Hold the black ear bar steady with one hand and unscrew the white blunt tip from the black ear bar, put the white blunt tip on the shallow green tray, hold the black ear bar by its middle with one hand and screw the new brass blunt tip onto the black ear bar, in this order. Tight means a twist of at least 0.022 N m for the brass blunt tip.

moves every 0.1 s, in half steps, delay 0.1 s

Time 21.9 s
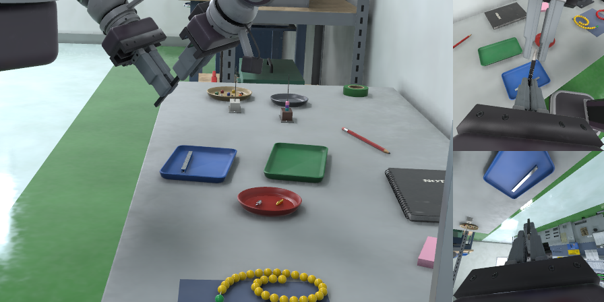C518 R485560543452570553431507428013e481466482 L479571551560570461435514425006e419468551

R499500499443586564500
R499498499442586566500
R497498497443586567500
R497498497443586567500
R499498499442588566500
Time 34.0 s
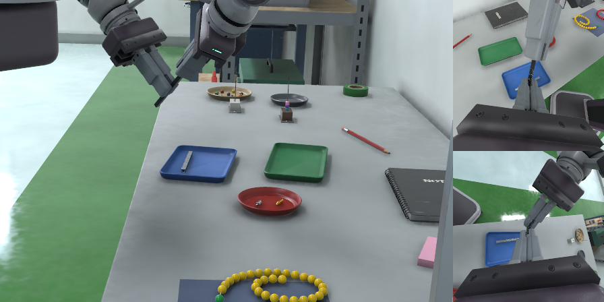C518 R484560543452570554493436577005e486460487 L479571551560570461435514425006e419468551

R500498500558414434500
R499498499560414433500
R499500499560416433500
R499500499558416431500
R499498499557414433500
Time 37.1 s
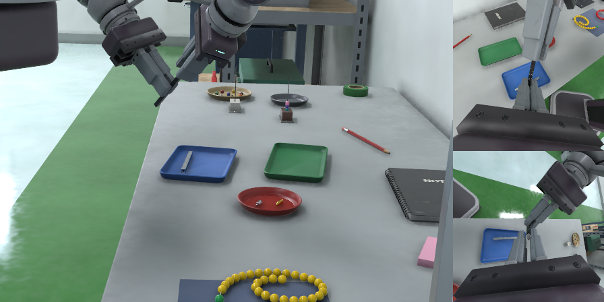C518 R484561543453570553494437578013e486460488 L479571551560570461435514425006e419468551

R499498499442586566500
R499498499442586566500
R499498499443586564500
R499500499442586566500
R497498500442586566500
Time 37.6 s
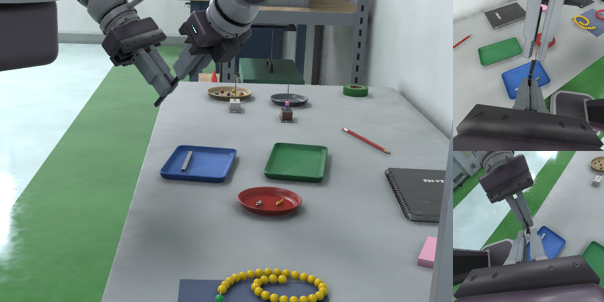C518 R485561543452570553581511558013e489459490 L479571551560570461435514425006e419468551

R499498499443586564500
R499498499443586564500
R499498499442588566500
R499498499442588566500
R499498499443586564500
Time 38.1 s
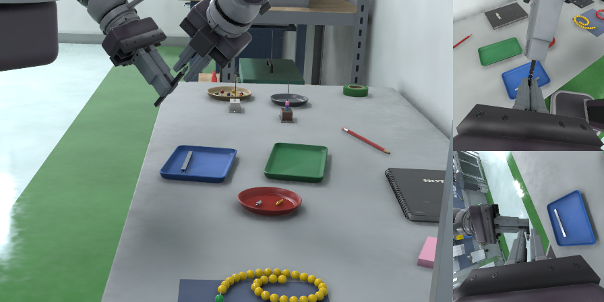C518 R485561543452570553567568470013e490457491 L479571551560570461435514425006e419468551

R497498497445586566500
R497498500443586567500
R497500500446580561500
R499500499464552540500
R499498499
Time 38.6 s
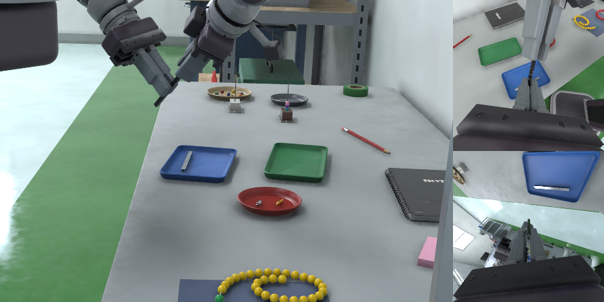C518 R485560543452570554488556418013e491457492 L479571551560570461435514425006e419468551

hold
hold
R499498499500500500487
hold
hold
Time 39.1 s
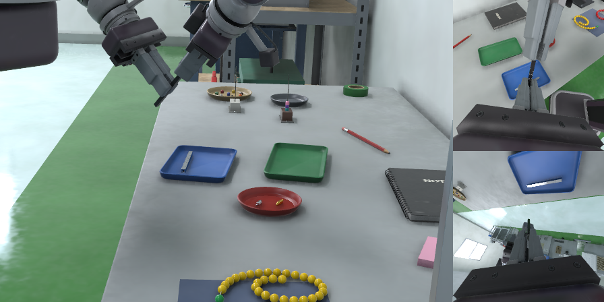C518 R485561543452570554469544416006e492457492 L479571551560570461435514425006e419468551

hold
R499498499513480485500
R499498499534448458500
R499498499551424439500
R499498499558416434500
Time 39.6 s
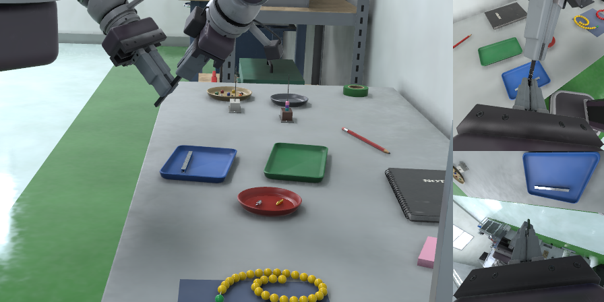C518 R485561543453570553499560420005e491457492 L479571551560570461435514425006e419468551

R497498497558414434500
R499498499558414434500
R499498499557414433500
R499498499557414433500
R499498499558412434500
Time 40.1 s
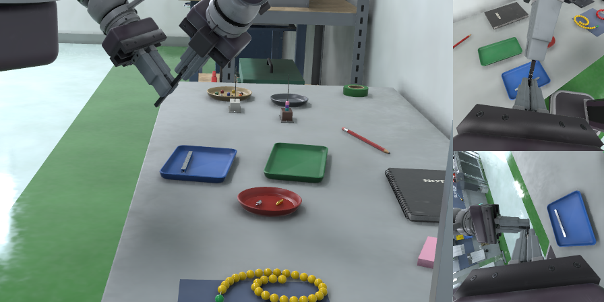C518 R485560543453570554578561489005e490458491 L479571551560570461435514425006e419468551

R499500499558412434500
R499500499558414434500
R500500497558414431500
R499498499558414431500
R499498499557414433500
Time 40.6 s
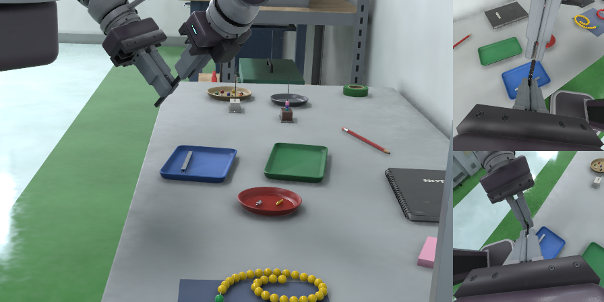C518 R484561543452570554570494571005e488459489 L479571551560570461435514425006e420468551

R499498499558414434500
R499500499558414434500
R501500499557414433500
R500498500558414431500
R499498499558414431500
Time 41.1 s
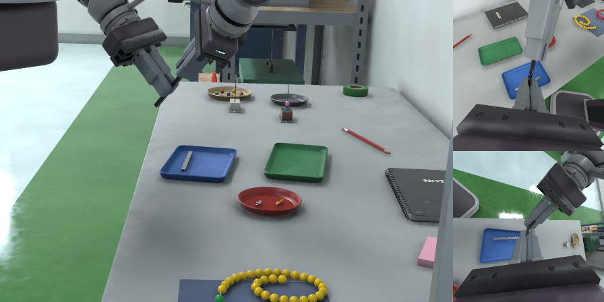C518 R484561543452570553484433573005e486461487 L479571551560570461436514425006e420468551

R499498499558414434500
R499498499558414434500
R500498500557414433500
R500498500558414431500
R500498500560414433500e494508495
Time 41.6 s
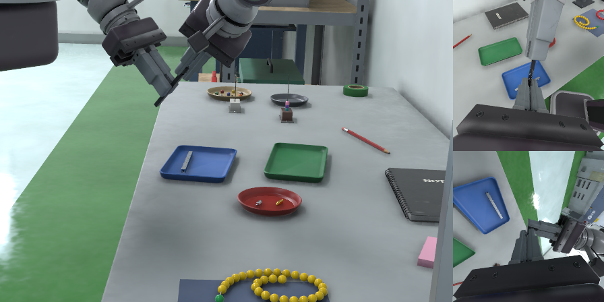C518 R484560543452570553419442502005e484463485 L479571551560570461436514425006e419468551

R499498499560414433500
R499498499560414433500
R499498499545434449500
R499498499524466473500
hold
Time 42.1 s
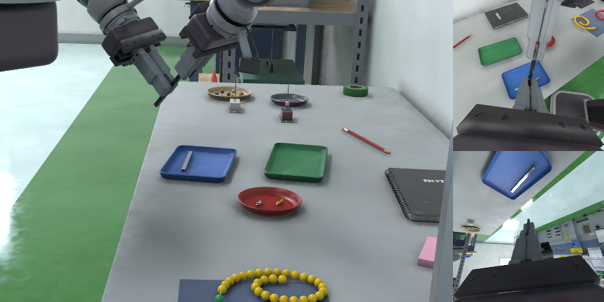C518 R485560543452570553433511426005e481465483 L479571551560570461435514425006e419468551

hold
hold
hold
R497498500500500500510
R497498500500500500508
hold
